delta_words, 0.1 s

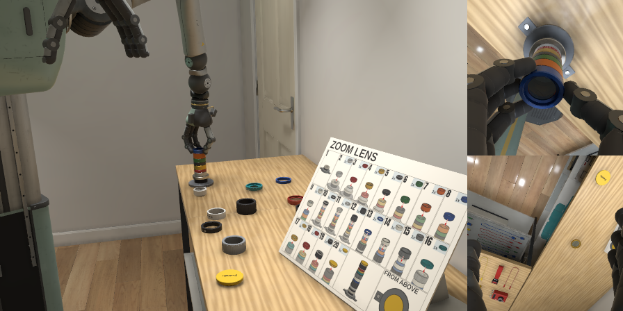R -223 15 802, 0 100 0, 77 0 64, 126, tips 0 -75 145, 23 74 147, 0 74 147, -23 74 147. L -136 382 1651, -7 100 5, 80 8 -59, 37, tips 0 24 144, 23 -18 145, 0 -30 147, -23 -19 145. Base. Camera 1363, -1 24 97, 100 5 0

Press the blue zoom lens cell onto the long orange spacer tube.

R right 1 away 1 tipaway 0 L right 1 down 11 near 2 tipaway 0 close 15t500474490i500511496m500521494r500510497 B500500500
